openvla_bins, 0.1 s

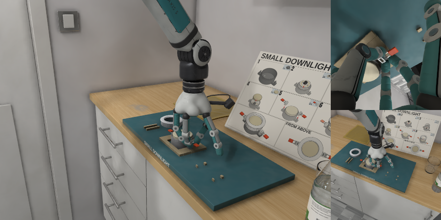R 77 89 824, 1 95 31, -90 14 -41, 11, tips 0 -14 146, 91 -30 145, 8 10 147, -9 12 147, -100 -32 140. Camera 426, 1 -94 -35

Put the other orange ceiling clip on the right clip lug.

128 129 129 128 128 128 0 128 128 128 128 128 128 128 128 128 128 128 128 128 128 128
